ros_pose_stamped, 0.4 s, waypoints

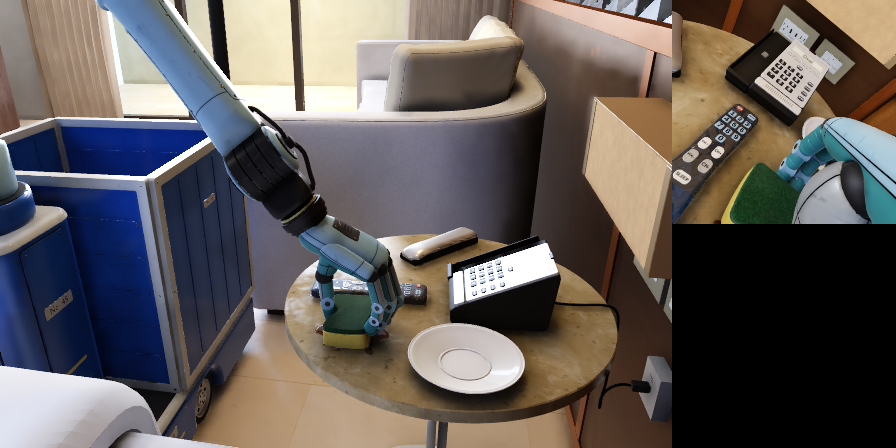R 331 707 568, 0 -1 -100, -8 100 -1, 45, tips 18 19 149, 25 82 150, 4 81 149, -15 76 146, -33 77 130. Camera 1020 824 1013, -90 -19 -40, -20 98 -2
pose: {position: {x: 0.3310, y: 0.7066, z: 0.5680}, orientation: {x: 0.038, y: -0.999, z: 0.004, w: 0.001}}
gripper: {position: 0.0447}
thumb: {thumb_x: 0.0183, thumb_y: 0.0186, thumb_z: 0.1490}
index: {index_x: 0.0251, index_y: 0.0818, index_z: 0.1497}
middle: {middle_x: 0.0044, middle_y: 0.0805, middle_z: 0.1490}
ring: {ring_x: -0.0148, ring_y: 0.0764, ring_z: 0.1455}
little: {little_x: -0.0329, little_y: 0.0767, little_z: 0.1298}

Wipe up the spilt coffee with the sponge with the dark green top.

pose: {position: {x: 0.3310, y: 0.7066, z: 0.5599}, orientation: {x: 0.036, y: -0.999, z: 0.002, w: -0.001}}
gripper: {position: 0.0294}
thumb: {thumb_x: 0.0175, thumb_y: 0.0264, thumb_z: 0.1480}
index: {index_x: 0.0250, index_y: 0.0790, index_z: 0.1493}
middle: {middle_x: 0.0046, middle_y: 0.0786, middle_z: 0.1479}
ring: {ring_x: -0.0153, ring_y: 0.0746, ring_z: 0.1443}
little: {little_x: -0.0329, little_y: 0.0772, little_z: 0.1299}
